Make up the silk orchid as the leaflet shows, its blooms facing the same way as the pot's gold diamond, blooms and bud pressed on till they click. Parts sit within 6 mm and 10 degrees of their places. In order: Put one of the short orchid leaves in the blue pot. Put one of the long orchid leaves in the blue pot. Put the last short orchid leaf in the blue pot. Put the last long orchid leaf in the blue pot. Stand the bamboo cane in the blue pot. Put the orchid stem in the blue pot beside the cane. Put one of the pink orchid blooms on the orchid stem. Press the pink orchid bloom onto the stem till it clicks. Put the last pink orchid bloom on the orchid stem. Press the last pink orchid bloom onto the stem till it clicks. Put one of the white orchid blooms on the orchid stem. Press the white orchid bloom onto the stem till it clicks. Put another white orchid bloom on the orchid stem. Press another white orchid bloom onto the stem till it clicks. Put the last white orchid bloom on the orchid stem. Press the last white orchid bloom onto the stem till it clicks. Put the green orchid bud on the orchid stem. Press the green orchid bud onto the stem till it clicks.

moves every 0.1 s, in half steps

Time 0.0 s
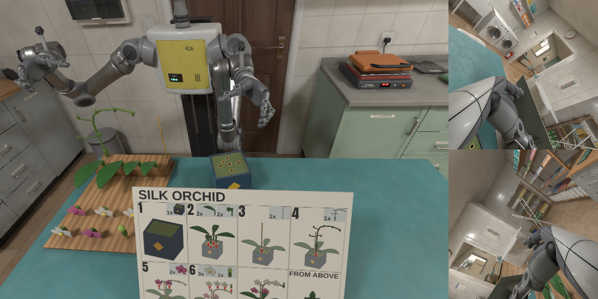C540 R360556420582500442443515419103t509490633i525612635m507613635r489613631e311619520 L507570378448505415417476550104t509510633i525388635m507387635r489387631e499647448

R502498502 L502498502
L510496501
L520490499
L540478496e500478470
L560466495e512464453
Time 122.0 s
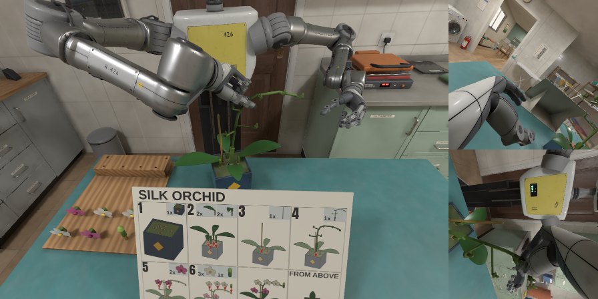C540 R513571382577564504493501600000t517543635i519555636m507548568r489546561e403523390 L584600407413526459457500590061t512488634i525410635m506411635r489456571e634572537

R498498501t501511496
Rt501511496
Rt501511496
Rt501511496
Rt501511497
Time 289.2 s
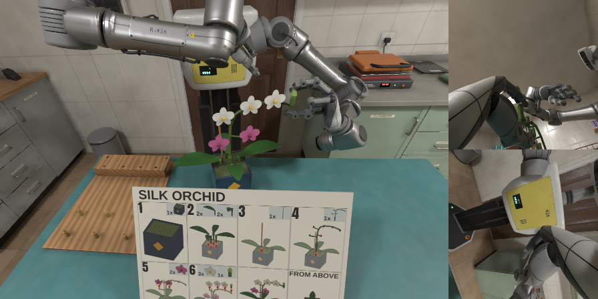C540 R518562416559579516475498597013t515529634i516572636m506547580r489544571e414520388 L543573388401489504490598517060t512492633i525428634m507403636r489453561e624607466

Lt501495501i500500501
hold
Lm500501500
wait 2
Li500482500m500506500r500502508
hold
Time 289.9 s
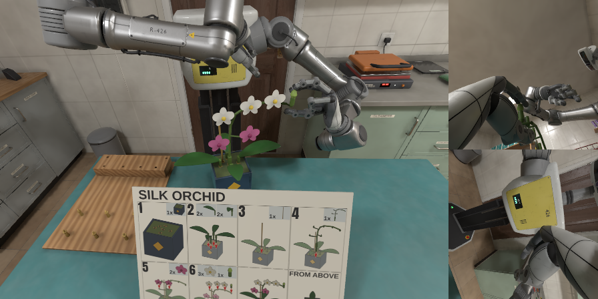C540 R518562416559579516475498597013t515529634i516572636m506547580r489544571e414520388 L543573388401489504490598517057t512488634i525425636m507406635r489454562e624607466

hold
Lr500501505
hold
hold
L509500501
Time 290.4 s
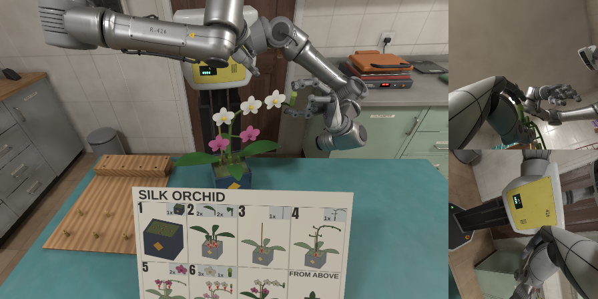C540 R518562416559579516475498597013t515529634i516572636m506547580r489544571e414520388 L543573388401489504490598517062t512488634i525410635m507410635r489456571e624607466

L523500501
L542502499
L558500498
L573490498
L581478497
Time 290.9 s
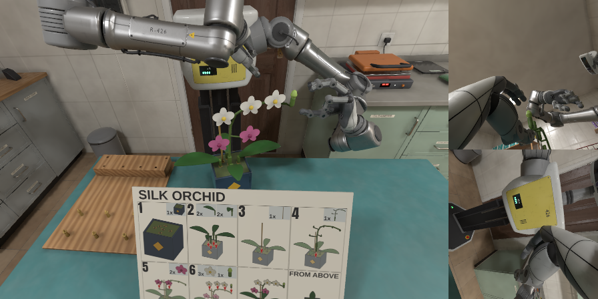C540 R518562416559579516475498597013t515529634i516572636m506547580r489544571e414520388 L555573388401489503490598517061t512488634i525410635m507411635r489456572e628602469

L579474498
L571478499
L551486501498502501500
L530492503
L511494503
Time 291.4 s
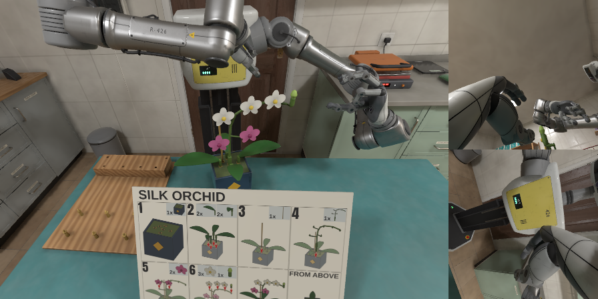C540 R518562416559579516475498597013t515529634i516572636m506547580r489544571e414520388 L572569387401489504490598516061t512488634i525410635m507411635r489456572e633596470

hold
hold
hold
hold
L499498503
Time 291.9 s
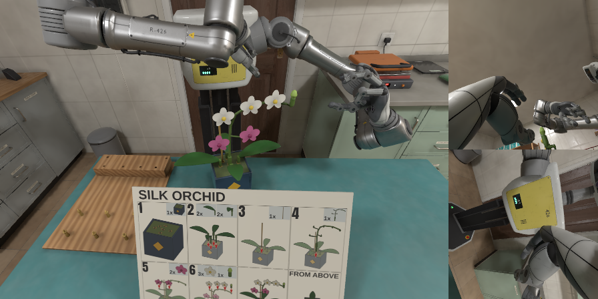C540 R518562416559579516475498597013t515529634i516572636m506547580r489544571e414520388 L572568387401489504490598516061t512488634i525410635m507411635r489456572e633596470

hold
hold
hold
hold
hold
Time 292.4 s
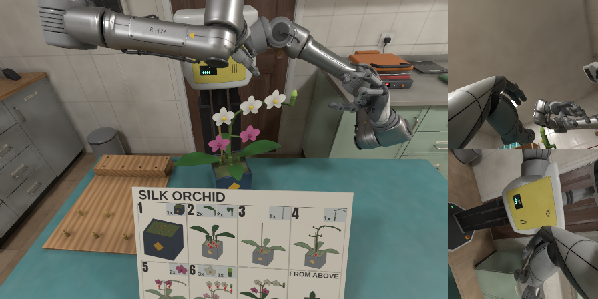C540 R518562416559579516475498597013t515529634i516572636m506547580r489544571e414520388 L573568387401489504490598516061t512488634i525410635m507411635r489456572e633596470

done
